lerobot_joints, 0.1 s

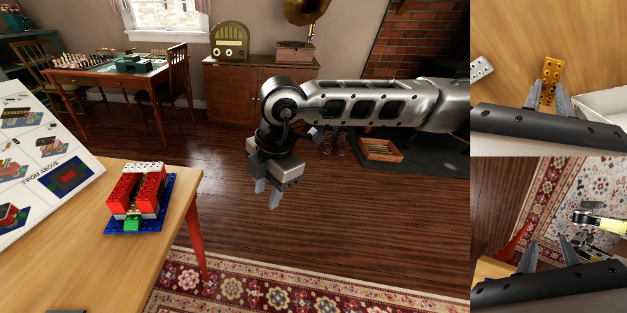R joints 95 49 -92 120 -86 90 -33, 369 -165 89, 0 0 -100, -97 -25 0, 38. L joints 69 110 -80 119 -89 78 127, 257 480 42, 0 0 -100, 89 46 0, 25. Torso joints 303. Base. Camera 123 -24 409, 76 -22 -61, -28 -96 0
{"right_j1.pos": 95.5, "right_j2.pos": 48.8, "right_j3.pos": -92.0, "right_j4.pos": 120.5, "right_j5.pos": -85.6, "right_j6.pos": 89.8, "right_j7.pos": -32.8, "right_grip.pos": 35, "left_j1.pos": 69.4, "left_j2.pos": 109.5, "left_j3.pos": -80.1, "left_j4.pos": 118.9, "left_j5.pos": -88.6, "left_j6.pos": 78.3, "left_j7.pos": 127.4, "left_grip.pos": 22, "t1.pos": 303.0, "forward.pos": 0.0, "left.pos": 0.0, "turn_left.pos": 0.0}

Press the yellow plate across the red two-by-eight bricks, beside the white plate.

{"right_j1.pos": 95.5, "right_j2.pos": 48.8, "right_j3.pos": -92.0, "right_j4.pos": 120.5, "right_j5.pos": -85.7, "right_j6.pos": 89.8, "right_j7.pos": -32.8, "right_grip.pos": 35, "left_j1.pos": 69.6, "left_j2.pos": 101.9, "left_j3.pos": -75.1, "left_j4.pos": 121.9, "left_j5.pos": -89.1, "left_j6.pos": 83.4, "left_j7.pos": 133.1, "left_grip.pos": 14, "t1.pos": 303.0, "forward.pos": 0.1, "left.pos": 0.0, "turn_left.pos": 0.0}
